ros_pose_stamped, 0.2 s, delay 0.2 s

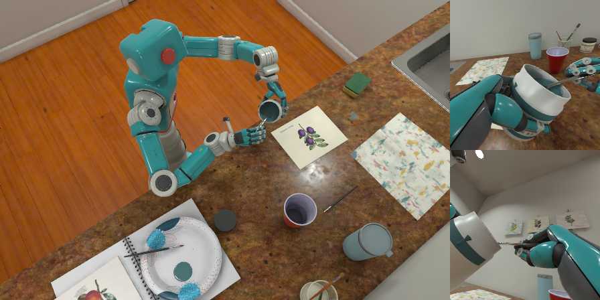R 423 -144 191, 90 44 -3, 22 -40 89, 0, tips 9 29 81, 15 33 83, 3 33 83, -8 33 80, -18 34 72. L 442 -67 182, -20 -64 -74, -95 30 0, 63, tips 8 7 81, 14 -70 82, 2 -68 83, -8 -69 81, -19 -69 67. Camera 391 -631 1028, -7 43 -90, 99 17 0
right_pose: {position: {x: 0.4234, y: -0.1443, z: 0.1911}, orientation: {x: 0.511, y: 0.503, z: 0.661, w: 0.223}}
right_gripper: {position: 0.0000}
right_thumb: {thumb_x: 0.0092, thumb_y: 0.0293, thumb_z: 0.0814}
right_index: {index_x: 0.0148, index_y: 0.0334, index_z: 0.0830}
right_middle: {middle_x: 0.0030, middle_y: 0.0327, middle_z: 0.0829}
right_ring: {ring_x: -0.0081, ring_y: 0.0326, ring_z: 0.0798}
right_little: {little_x: -0.0184, little_y: 0.0336, little_z: 0.0725}
left_pose: {position: {x: 0.4417, y: -0.0671, z: 0.1824}, orientation: {x: 0.552, y: -0.751, z: 0.214, w: 0.293}}
left_gripper: {position: 0.0634}
left_thumb: {thumb_x: 0.0084, thumb_y: 0.0067, thumb_z: 0.0812}
left_index: {index_x: 0.0142, index_y: -0.0695, index_z: 0.0820}
left_middle: {middle_x: 0.0023, middle_y: -0.0677, middle_z: 0.0833}
left_ring: {ring_x: -0.0083, ring_y: -0.0694, ring_z: 0.0807}
left_little: {little_x: -0.0188, little_y: -0.0689, little_z: 0.0665}

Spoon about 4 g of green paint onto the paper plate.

right_pose: {position: {x: 0.4204, y: -0.1502, z: 0.1943}, orientation: {x: 0.495, y: 0.479, z: 0.691, w: 0.219}}
right_thumb: {thumb_x: 0.0102, thumb_y: 0.0336, thumb_z: 0.0805}
right_index: {index_x: 0.0142, index_y: 0.0306, index_z: 0.0821}
right_middle: {middle_x: 0.0025, middle_y: 0.0305, middle_z: 0.0814}
left_pose: {position: {x: 0.4418, y: -0.0669, z: 0.1830}, orientation: {x: 0.552, y: -0.751, z: 0.214, w: 0.293}}
left_gripper: {position: 0.0504}
left_thumb: {thumb_x: 0.0129, thumb_y: -0.0457, thumb_z: 0.0721}
left_index: {index_x: 0.0134, index_y: -0.0397, index_z: 0.0841}
left_middle: {middle_x: 0.0023, middle_y: -0.0519, middle_z: 0.0821}
left_ring: {ring_x: -0.0079, ring_y: -0.0632, ring_z: 0.0820}
left_little: {little_x: -0.0189, little_y: -0.0689, little_z: 0.0665}
